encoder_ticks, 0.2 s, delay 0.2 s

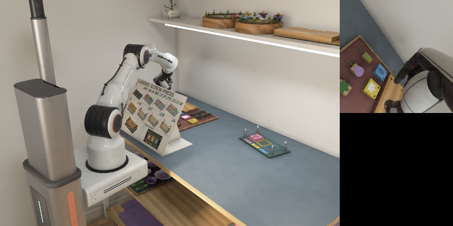R joints -23 52 60 25 39 -97, 807 395 103, 39 -8 -92, 19 98 0, 27, tips 21 32 177, 21 101 179, 9 61 105, -14 57 94, -31 55 85. Torso joints 517. Base. Camera -599 -996 799, 66 64 -38, 70 -72 -1
1781,2644,2728,2332,2493,940,27,21,32,177,21,101,179,9,61,105,-14,57,94,-31,55,85,517,0,0,2048

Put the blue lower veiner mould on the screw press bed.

1726,2744,2607,2292,2478,1016,28,21,32,177,21,101,178,9,62,105,-14,57,93,-30,55,85,516,0,0,2048
